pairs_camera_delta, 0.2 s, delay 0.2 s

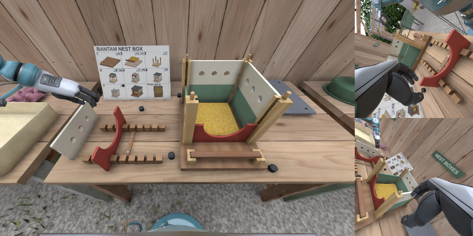R 399 -65 227, -14 49 86, -54 -76 35, 58, tips 15 10 124, 23 83 126, 6 83 125. L -337 -59 452, 6 32 94, -100 3 6, 33, tips 15 -23 124, 24 -71 125, 7 -71 125. Base. Head 0 48. Camera 496, 0 -67 -74

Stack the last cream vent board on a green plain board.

R: position x=+0 y=+0 z=+0 rotation rx=-0.1 ry=+0.1 rz=+0.0 grip=+1 thumb thumb_x=+0 thumb_y=+0 thumb_z=+0 index index_x=+0 index_y=+0 index_z=+0 middle middle_x=+0 middle_y=+0 middle_z=+0 | L: position x=-82 y=+43 z=+8 rotation rx=-3.6 ry=+0.1 rz=-0.1 grip=+1 thumb thumb_x=+0 thumb_y=+0 thumb_z=+0 index index_x=+0 index_y=+1 index_z=+0 middle middle_x=+0 middle_y=+1 middle_z=+0 | base forward=+0 left=+0 turn_left=+0.0
